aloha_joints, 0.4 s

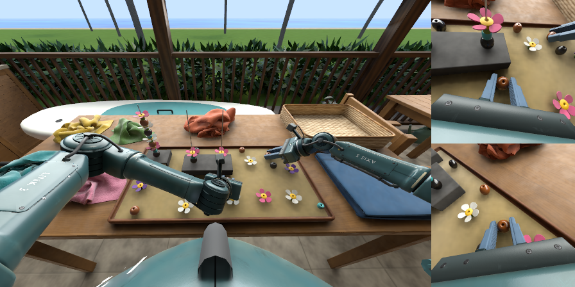R joints 58 59 -72 88 -75 40 -44, 556 -235 29, 41 60 -68, 83 -56 -1, 27. L joints 77 15 -108 117 -159 79 98, 424 -45 30, 69 -24 -69, -33 -94 0, 27. Torso joints 347. Base. Head 0 41. Camera 113 0 483, 75 0 -66, 0 -100 0
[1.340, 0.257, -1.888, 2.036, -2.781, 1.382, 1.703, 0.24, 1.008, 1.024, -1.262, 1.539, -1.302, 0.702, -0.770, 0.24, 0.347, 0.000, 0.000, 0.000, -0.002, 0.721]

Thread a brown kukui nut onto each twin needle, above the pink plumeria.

[1.356, 0.261, -1.886, 2.045, -2.767, 1.382, 1.704, 0.19, 1.019, 1.029, -1.262, 1.552, -1.309, 0.708, -0.753, 0.18, 0.348, 0.000, 0.000, 0.000, -0.002, 0.721]
